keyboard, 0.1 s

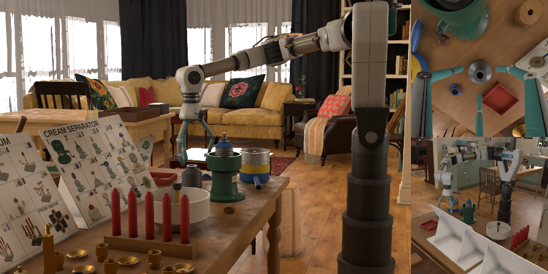R -51 358 1819, 0 100 0, -100 0 8, 91, tips 0 -52 199, 45 26 200, -45 26 200. Base. Camera 457, 0 15 99, 100 1 0

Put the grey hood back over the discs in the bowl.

> f8
